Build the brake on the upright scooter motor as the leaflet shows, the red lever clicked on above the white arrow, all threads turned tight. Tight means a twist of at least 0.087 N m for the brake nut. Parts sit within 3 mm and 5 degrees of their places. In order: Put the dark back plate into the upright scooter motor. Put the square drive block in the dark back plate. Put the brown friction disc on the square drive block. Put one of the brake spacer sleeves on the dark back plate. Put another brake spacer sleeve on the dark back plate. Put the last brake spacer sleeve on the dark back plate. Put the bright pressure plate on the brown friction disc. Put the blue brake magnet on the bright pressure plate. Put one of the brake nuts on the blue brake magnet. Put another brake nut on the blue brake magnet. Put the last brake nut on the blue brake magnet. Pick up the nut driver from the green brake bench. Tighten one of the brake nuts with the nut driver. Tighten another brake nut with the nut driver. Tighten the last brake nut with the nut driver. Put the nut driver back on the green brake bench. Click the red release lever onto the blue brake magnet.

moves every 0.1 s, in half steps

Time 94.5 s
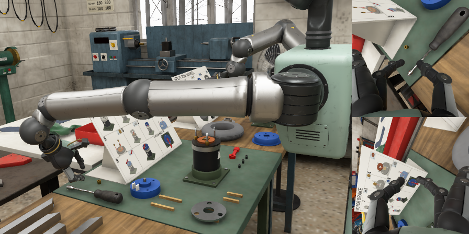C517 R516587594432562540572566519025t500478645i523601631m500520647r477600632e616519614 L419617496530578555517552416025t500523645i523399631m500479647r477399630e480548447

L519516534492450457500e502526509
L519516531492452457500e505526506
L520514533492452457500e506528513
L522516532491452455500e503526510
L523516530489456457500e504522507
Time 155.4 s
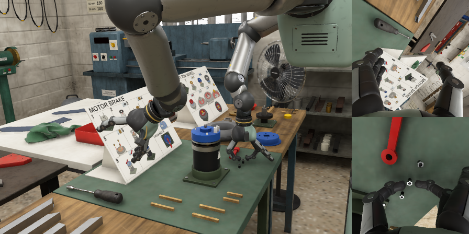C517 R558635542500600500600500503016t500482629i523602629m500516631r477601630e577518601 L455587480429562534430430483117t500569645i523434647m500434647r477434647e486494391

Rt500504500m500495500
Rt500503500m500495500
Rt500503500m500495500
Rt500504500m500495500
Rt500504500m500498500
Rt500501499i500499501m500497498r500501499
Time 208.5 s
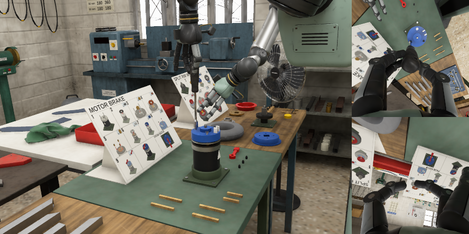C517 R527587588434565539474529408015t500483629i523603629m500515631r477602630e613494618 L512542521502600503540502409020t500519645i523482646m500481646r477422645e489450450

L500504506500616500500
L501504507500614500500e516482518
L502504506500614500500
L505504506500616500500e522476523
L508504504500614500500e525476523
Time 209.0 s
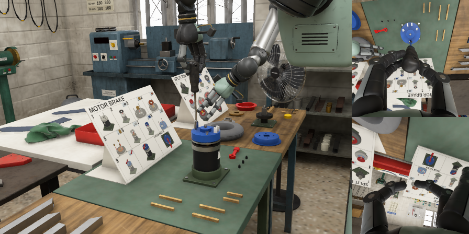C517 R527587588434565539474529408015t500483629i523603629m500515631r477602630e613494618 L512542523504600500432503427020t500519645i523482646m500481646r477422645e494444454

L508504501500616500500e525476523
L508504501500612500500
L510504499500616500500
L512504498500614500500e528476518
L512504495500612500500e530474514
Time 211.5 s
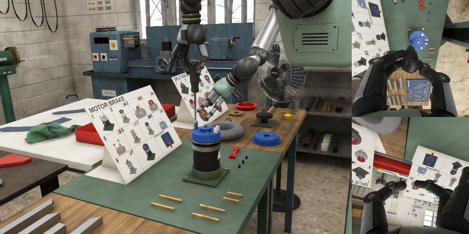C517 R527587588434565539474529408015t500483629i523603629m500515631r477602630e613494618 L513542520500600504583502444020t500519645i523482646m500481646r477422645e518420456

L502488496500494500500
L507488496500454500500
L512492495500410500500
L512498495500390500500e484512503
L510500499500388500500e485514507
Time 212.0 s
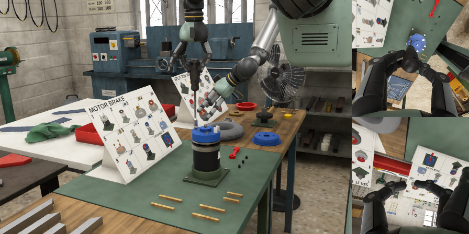C517 R527587588434565539474529408015t500483629i523603629m500515631r477602630e613494618 L514541519498600503599502485020t500519645i523483646m500481646r477422645e516421455

L510498502500386500500e483516511
L510498502500390500500e482518510
L508498504500390500500e482520513
L507498505500388500500e482522513
L504498507501388502500e480522514
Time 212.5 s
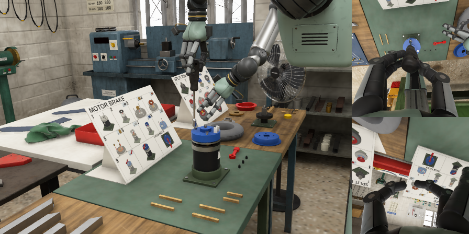C517 R527587588434565539474529408015t500483629i523603629m500515631r477602630e613494618 L516541521496600499553503585020t500519645i523483646m500481646r477422645e511425457

L502500506500388500500e480524514
L500498506500388500500
L497498505500390500500
L497498505500386500500e477528507
L495500504500388500500
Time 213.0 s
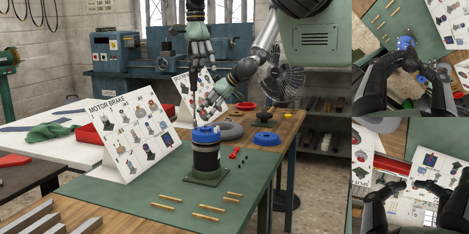C517 R527587588434565539474529408015t500483629i523603629m500515631r477602630e613494618 L516541523499600496452503588020t500519645i523483646m500481646r477422645e505432459

L493498501501390502500
L492498499500390500500e475526498
L490498498500388500500
L492500496500388500500
L492500494500390500500e477528488
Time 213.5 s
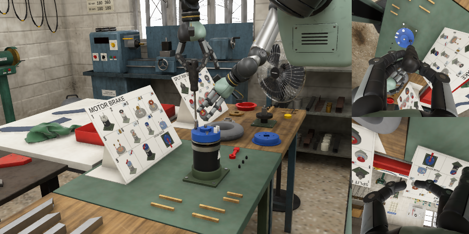C517 R527587588434565539474529408015t500483629i523603629m500515631r477602630e612494618 L514541524502600496401502512020t500519645i523483646m500481646r477422645e498440457

L492498494500386500500e477524485
L495498491500388500500e477524485
L495498488500388500500e477526483
L497500487500388500500e479526481
L498498486500390500500e481524484
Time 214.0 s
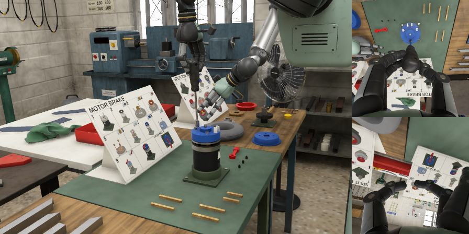C517 R527587588434565539474529408015t500483629i523603629m500515631r477602630e613494618 L512541523504600500450502413020t500519645i523483646m500481646r477422645e492447452

L501498486500388500500e493504485
L502498487500388500500e497496487
L507496489500388500500e494506490
L507498489500394500500e491512492
L504498492502434499500
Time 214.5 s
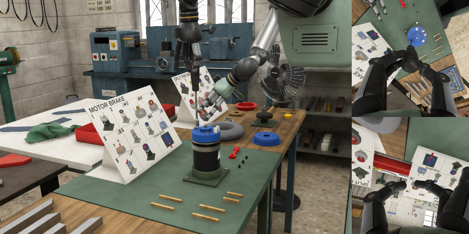C517 R527587588434565539474529408015t500483629i523603629m500515631r477602630e613494618 L512541520501600503549502413020t500519645i523483646m500481646r477422645e490448449

L500498494500478500500
L502498496
L503498497
L503500497
L502506499
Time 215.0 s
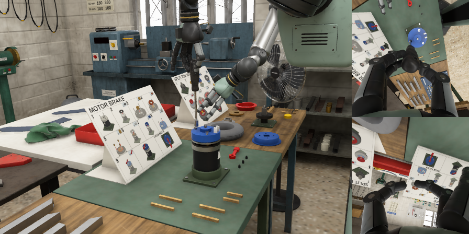C517 R527587588434565539474529408015t500483629i523603629m500515631r477602630e613494618 L512541520501600503557502418020t500519645i523483646m500481646r477422645e490449449

L500512500500508500500
L498508501500546500500
L497504503500588500500
L497506505500608500500e513484515
L498504507498614501500
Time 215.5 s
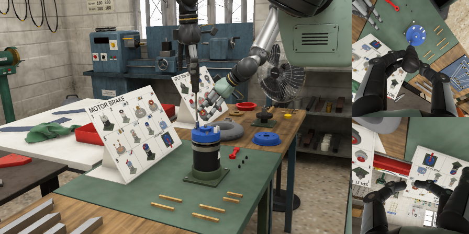C517 R527587588434565539474529408015t500483629i523603629m500515631r477602630e613494618 L512542522503600502507502400020t500519645i523483646m500481646r477422645e491447451

L502504506498616501500
L504504505500616500500e520480520
L505504503500614500500
L505504503501614502500
L508504501500614500500e525478520
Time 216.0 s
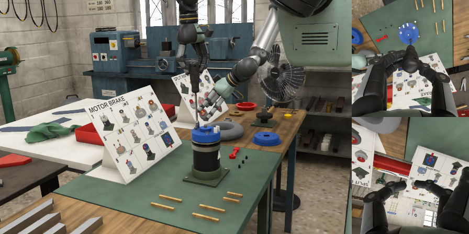C517 R527587588434565539474529408015t500483629i523603629m500515631r477602630e612494618 L513542524503600498416502446020t500519645i523483646m500482646r477422645e496441456

L508504501500614500500
L510504499500614500500t500475489i500524489e528474518
L510504497500614500500e529474515
L510504494500614500500e528476511
L511504491501612502500e525478508
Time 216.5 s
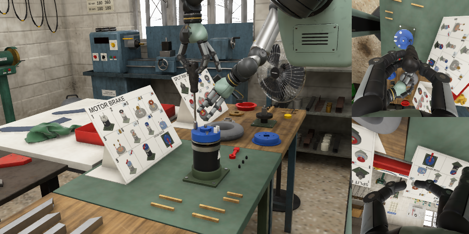C517 R527587588434565539474529408015t500483629i523603629m500515631r477602630e613494618 L515542525500600496411502546020t500519645i523483646m500482646r477422645e504434460

L508504488501616502500e525476505
L505504488500614500500e524478503
L505506488500612500500e523478502
L505504488500614500500e523478499
L503504485500614500500e521480497
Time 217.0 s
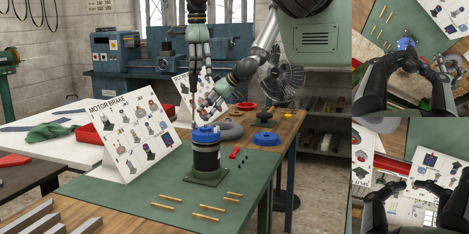C517 R527587588434565539474529408015t500483629i523603629m500515631r477602630e612494618 L516542523497600498497502600020t500519645i523483646m500482646r477422645e512426460

L501506486500616500500e520482496
L498504486500616500500e519484494
L496504485499612498500e517486496
L494506487499616498500e499498493
L494504490500614500500e491502492
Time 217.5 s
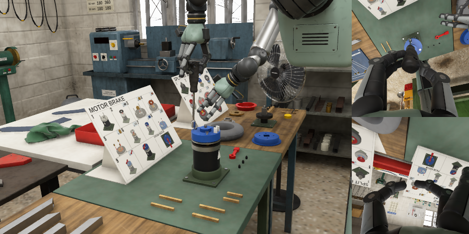C517 R527587588434565539474529408015t500483629i523603629m500515631r477602630e613494618 L516542520497600501586502551020t500519645i523483646m500482646r477422645e516422457

L492504491500614500500e500498497
L491504492500616500500e511494504
L493504495500616500500e516494507
L495504497500606500500e518494511
L495504497500564500500
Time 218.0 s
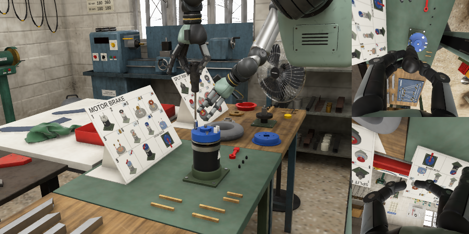C517 R527587588434565539474529408015t500483629i523603629m500515631r477602630e613494618 L514542520500600504591502459020t500519645i523483646m500482646r477422645e519419457

L497504497500524500500
hold
hold
L500496494
L503490495498492501500
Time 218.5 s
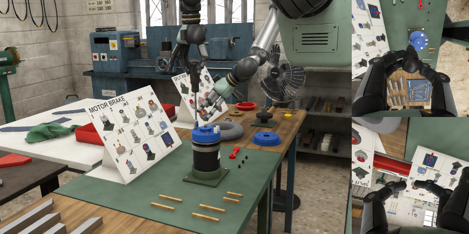C517 R527587588434565539474529408015t500483629i523603629m500515631r477602630e612494618 L513542520501600504582502442020t500519645i523483646m500482646r477422645e520419457

L506490495500452500500
L509494495500410500500e463520490
L509498495500392500500e455528491
L509498498500388500500e469524500
L510498499502386499500e480520507
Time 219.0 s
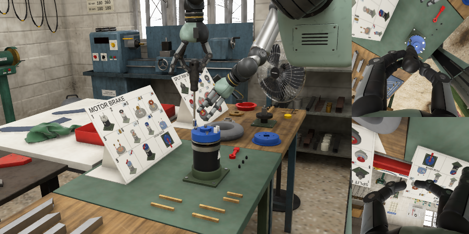C517 R527587588434565539474529408015t500483629i523603629m500515631r477602630e613494618 L514541520498600503600502505020t500519645i523483646m500482646r477422645e513423455

L511498504502388499500e482518510
L511498504500386500500e482522513
L507498505500386500500e483522514
L504500505500388500500e482522513
L501500504500388500500
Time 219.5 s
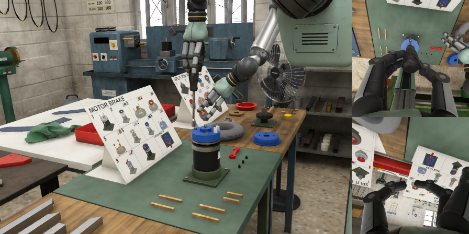C517 R527587588434565539474529408015t500483629i523603629m500515631r477602630e613494618 L516541522497600500544502590020t500519645i523483646m500482646r477422645e508428457

L500498506500388500500
L500498506500388500500e482524510
L497498505500386500500
L495498504500390500500
L494500502500390500500e479526503
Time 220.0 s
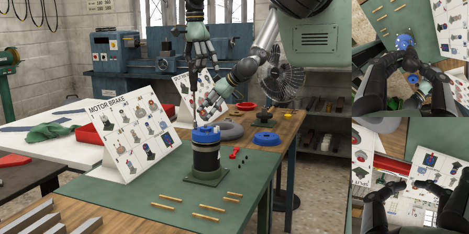C517 R527587588434565539474529408015t500483629i523603629m500515631r477602630e613494618 L516541524499600496435502576020t500519645i523483646m500482646r477422645e502435459

L493500501500388500500
L492498499501386502500
L492498496501388502500e476526494
L492498494500388500500e482518491
L494498492500388500500e485514489
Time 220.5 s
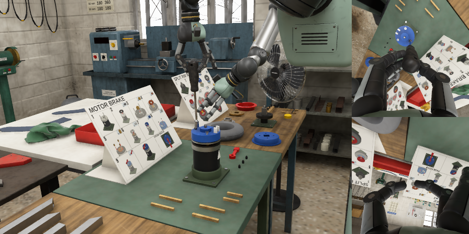C517 R527587588434565539474529408015t500483629i523603629m500515631r477602630e612494618 L513541524502600497402501480020t500519645i523483646m500482646r477422645e497442457

L495498491500388500500e483518486
L495498491502386499500e479524484
L495498488502388499500e479526484
L497498487500388500500e480524486
L501500486500386500500e487514488
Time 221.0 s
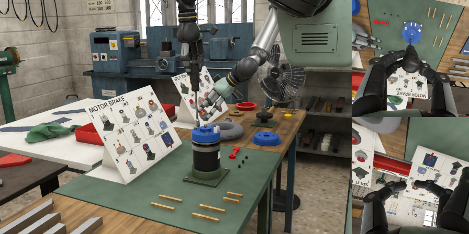C517 R527587588434565539474529408015t500483629i523603629m500515631r477602630e613494618 L512541523503600500459502409020t500519645i523483646m500482646r477422645e491447452

L504498486500386500500e491510489
L505498488500386500500e491512489
L507498489502396499500t500474488e499498493
L504498492502434499500e506488495
L500496494500476500500
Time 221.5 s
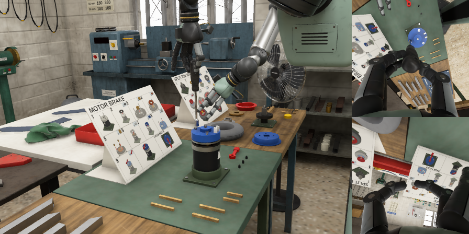C517 R527587588434565539474529408015t500483629i523603629m500515631r477602630e613494618 L512541520501600503557502418020t500519645i523483646m500482646r477422645e491447450

L502498496
hold
L500500497
L500506497498500501500
L500510497494508502500
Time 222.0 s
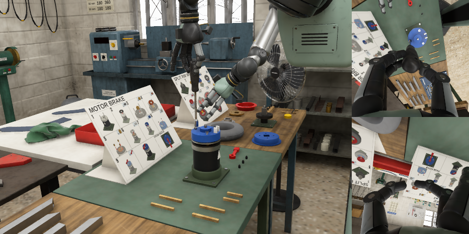C517 R527587588434565539474529408015t500483629i523603629m500515631r477602630e613494618 L512542520501600502558501419020t500519645i523483646m500482646r477422645e491447450

L498508501495548504500
L498504504498590501500e512486514
L498504504498610501500
L498506504500614500500e516482513
L501504504500616500500
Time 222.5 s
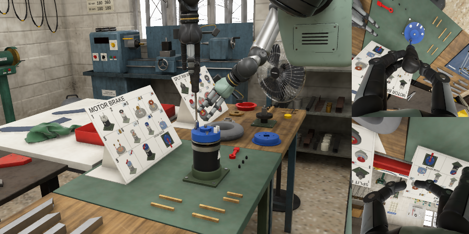C517 R527587588434565539474529408015t500483629i523603629m500515631r477602630e612494618 L512542522500600500486500401020t500519645i523483646m500482646r477422645e494443454

L504504505501616502500
L507506505501614502500i500523490m500519492e520480514
L507506502498612501500e524476516
L508504501498614501500
L511504501500614500500
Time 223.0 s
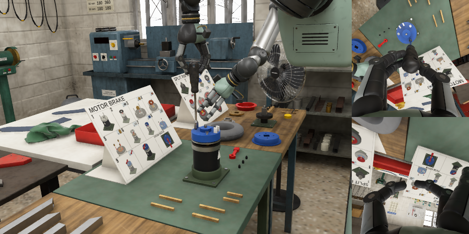C517 R527587588434565539474529408015t500483629i523603629m500515631r477602630e613494618 L513542524500600500411500454020t500519645i523483646m500482646r477422645e500437457

L509506498500616500500e521480509
L509506495500614500500e523476509
L512504492500612500500e522478507
L511504491502614499500e522480505
L509504489502614499500
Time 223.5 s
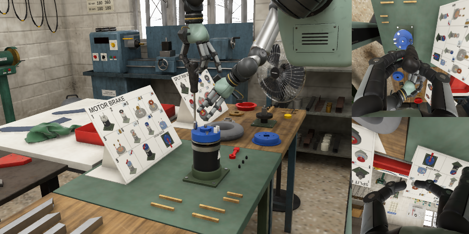C517 R527587588434565539474529408015t500483629i523603629m500515631r477602630e612494618 L515542524500600500423500564020t500519645i523483646m500482646r477422645e506430458

L508504488500614500500
L507504486500614500500
L504504486500614500500e525480505
L501504486500614500500e528478505
L501504486500616500500e526482506
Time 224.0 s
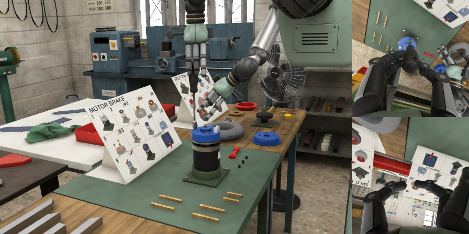C517 R527587588434565539474529408015t500483629i523603629m500515631r477602630e612494618 L516542522500600500519500598020t500519645i523483646m500482646r477422645e513424458

L498504486500616500500
L496504485500614500500e503498500
L494504487500614500500e490506498
L494504490500616500500e490508498
L491504492498616501500
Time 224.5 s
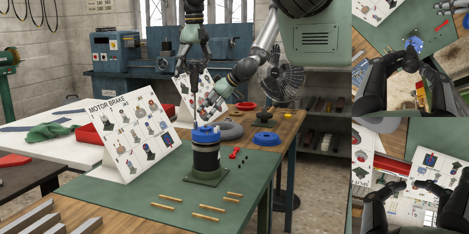C517 R527587588434565539474529408015t500483629i523603629m500515631r477602630e612494618 L515542520500600500592500540020t500519645i523483646m500482646r477422645e515422457

L492504494498614501500
L492504496498614501500
L493504498498606501500
L495504497500568500500
L498504494500526500500
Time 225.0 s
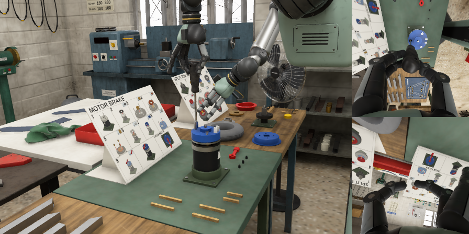C517 R527587588434565539474529408015t500483629i523603629m500515631r477602630e613494618 L513542520500600500582500443019t500519645i523483646m500482646r477422645e520420459

hold
hold
L502496496
L503488497500492500500
L505490496500452500500e497500497
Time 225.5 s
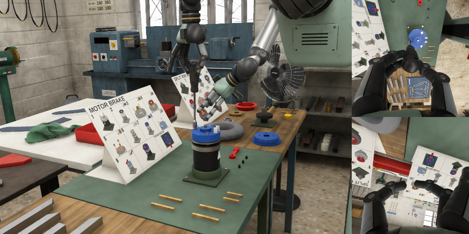C517 R527587588434565539474529408015t500483629i523603629m500515631r477602630e613494618 L513542520500600500582500443020t500519645i523483646m500482646r477422645e520419458

L509494495500410500500e478512493
L512498492500392500500t500473487e453528488
L512498495500388500500
L509498498502386499500
L510498502502388499500
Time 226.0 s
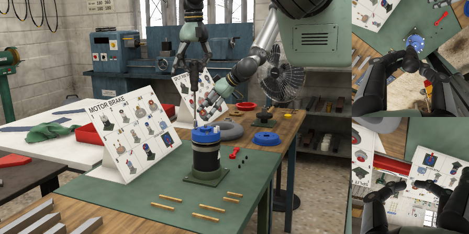C517 R527587588434565539474529408015t500483629i523603629m500515631r477602630e613494618 L515541520500600500594500535020t500519645i523483646m500482646r477422645e511424455

L511498504500386500500
L510498505500388500500e481522508
L505498506500388500500e482520507
L502498506500388500500e480524507
L500500506500388500500
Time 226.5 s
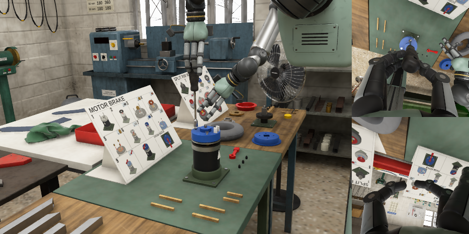C517 R527587588434565539474529408015t500483629i523603629m500515631r477602630e613494618 L517541522500600500515501599020t500519645i523483646m500482646r477422645e505430456

L500500506502388499500e480524507
L497498505502386499500
L497498505500386500500
L494500502500388500500
L493498501500386500500e484524503
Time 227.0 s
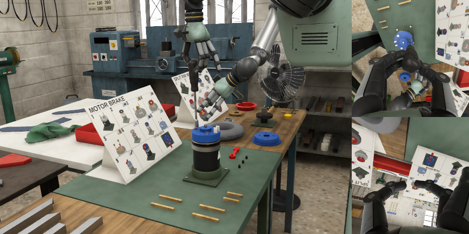C517 R527587588434565539474529408015t500483629i523603629m500515631r477602630e612494618 L515541524500600500421500561020t500519645i523483646m500482646r477422645e499437456

L492498499500386500500
L493498498500388500500
L492498496500388500500e489516499
L492498494500386500500e493508498
L492498491500386500500e489512493
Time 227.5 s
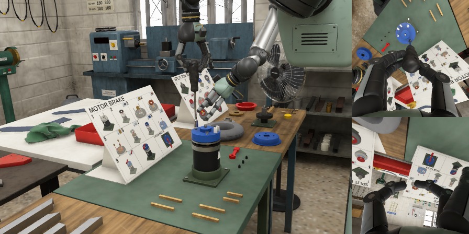C517 R527587588434565539474529408015t500483629i523603629m500515631r477602630e613494618 L513541524500600500408500460020t500519645i523483646m500482646r477422645e496442456

L494498490500386500500e484522493
L495500488500386500500e484524493
L497498487500386500500e486516493
L500498487500388500500e494504492
L502498487500388500500e503490495
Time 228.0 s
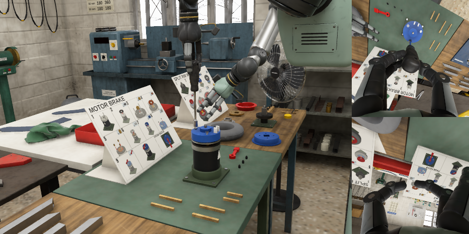C517 R527587588434565539474529408015t500483629i523603629m500515631r477602630e613494618 L511541522500600500491500400020t500519645i523483646m500482646r477422645e492446453

L505498488500388500500e500496494
L507498489500394500500e492510494
L505498490502436499500i500522491e492512496
L500498494500474500500
L499498496500496500500
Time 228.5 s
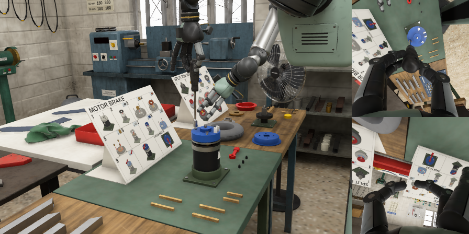C517 R527587588434565539474529408015t500483629i523603629m500515631r477602630e612494618 L512541520500600500558500419020t500519645i523483646m500482646r477422645e492446452

hold
hold
L502502496502500499500
L502508496
L500510494
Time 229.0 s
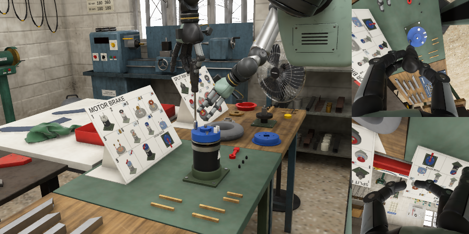C517 R527587588434565539474529408015t500483629i523603629m500515631r477602630e612494618 L512542520501600500559500419019t500519645i523483646m500482646r477422645e491447452

L500506497500508500500
L498506501500548500500
L498506504500590500500e512488511
L500504506500610500500
L500504506500616500500
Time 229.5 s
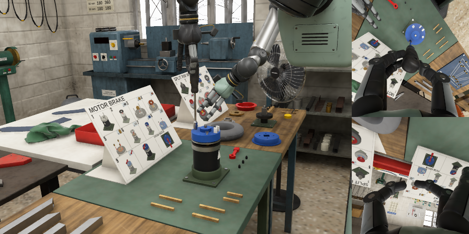C517 R527587588434565539474529408015t500483629i523603629m500515631r477602630e613494618 L512542522501600500507500400019t500519645i523482646m500482646r477422645e493445453

L502504506500614500500e520480517
L505504506500618500500
L507504505501618502500
L508504504501616502500e523478517
L508504501498618501500e526474518
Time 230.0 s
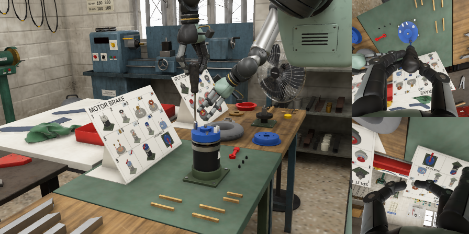C517 R527587588434565539474529408015t500483629i523603629m500515631r477602630e613494618 L512542524500600499416500446019t500519645i523482646m500482646r477422645e499439456

L510504499498612501500
L509504498500598500500
L510504497500582500500e518484509
L508504494500576500500e519482507
L508504494500574500500e515486505
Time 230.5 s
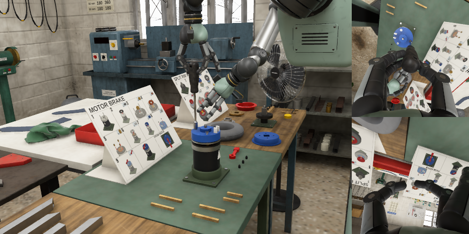C517 R527587588434565539474529408015t500483629i523603629m500515631r477602630e612494618 L515542525499600499404500529019t500519645i523482646m500482646r477422645e504433458

L508504494500574500500e514488504
L508504494500574500500e514488504
L506504492500574500500e514488504
L505504490500568500500e513490502
L504504492500542500500e507494502
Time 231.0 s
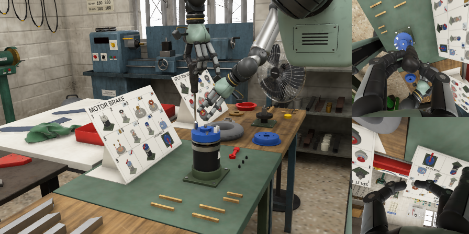C517 R527587588434565539474529408015t500483629i523603629m500515631r477602630e613494618 L516542524499600499443500582019t500519645i523482646m500482646r477422645e508429459

hold
hold
hold
L500496494
L499490496500494500500
L497488500502454499500
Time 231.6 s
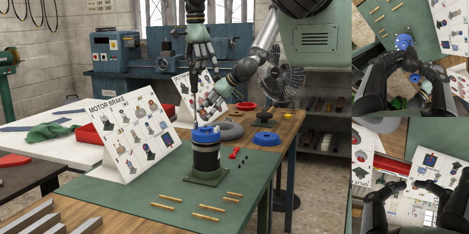C517 R527587588434565539474529408015t500483629i523603629m500515631r477602630e613494618 L516542523499600499447500585019t500519645i523482646m500482646r477422645e509428458

L497492503502410499500
L493498501500390500500e478524505
L492500499500386500500
L492498499500386500500
L492498496500394500500e480524498
